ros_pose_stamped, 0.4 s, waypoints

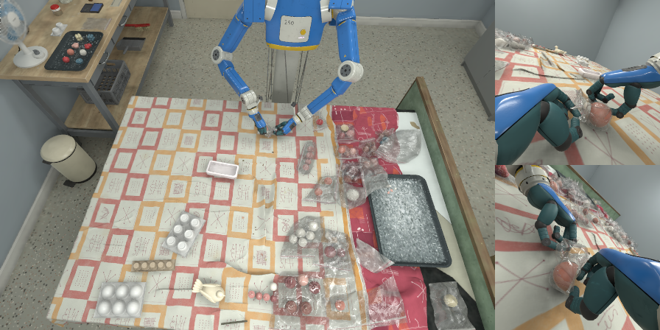R 489 -152 770, 0 1 -100, 81 59 0, 6, tips 17 32 107, 18 62 108, 6 43 74. L 475 -77 770, -14 -85 -50, -99 16 1, 0, tips 12 -44 105, 19 -53 109, 7 -45 63. Base. Camera 1497 -142 2072, -51 -4 -86, -7 100 -1
right_pose: {position: {x: 0.4894, y: -0.1525, z: 0.7698}, orientation: {x: -0.454, y: -0.891, z: -0.002, w: 0.003}}
right_gripper: {position: 0.0062}
right_thumb: {thumb_x: 0.0174, thumb_y: 0.0316, thumb_z: 0.1067}
right_index: {index_x: 0.0179, index_y: 0.0623, index_z: 0.1076}
right_middle: {middle_x: 0.0064, middle_y: 0.0432, middle_z: 0.0743}
left_pose: {position: {x: 0.4753, y: -0.0771, z: 0.7702}, orientation: {x: 0.564, y: -0.657, z: 0.321, w: 0.383}}
left_gripper: {position: 0.0000}
left_thumb: {thumb_x: 0.0119, thumb_y: -0.0438, thumb_z: 0.1055}
left_index: {index_x: 0.0191, index_y: -0.0526, index_z: 0.1089}
left_middle: {middle_x: 0.0065, middle_y: -0.0454, middle_z: 0.0627}
base: {forward: 0.0000, left: 0.0000, turn_left: 0.000}

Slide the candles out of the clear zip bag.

right_pose: {position: {x: 0.4890, y: -0.1511, z: 0.7479}, orientation: {x: -0.455, y: -0.890, z: -0.002, w: 0.002}}
right_thumb: {thumb_x: 0.0170, thumb_y: 0.0310, thumb_z: 0.1063}
right_index: {index_x: 0.0177, index_y: 0.0626, index_z: 0.1076}
right_middle: {middle_x: 0.0064, middle_y: 0.0432, middle_z: 0.0744}
left_pose: {position: {x: 0.4752, y: -0.0776, z: 0.7702}, orientation: {x: 0.564, y: -0.657, z: 0.321, w: 0.383}}
left_thumb: {thumb_x: 0.0190, thumb_y: -0.0533, thumb_z: 0.1010}
left_index: {index_x: 0.0213, index_y: -0.0426, index_z: 0.1025}
left_middle: {middle_x: 0.0065, middle_y: -0.0454, middle_z: 0.0628}
base: {forward: 0.0001, left: 0.0000, turn_left: 0.000}
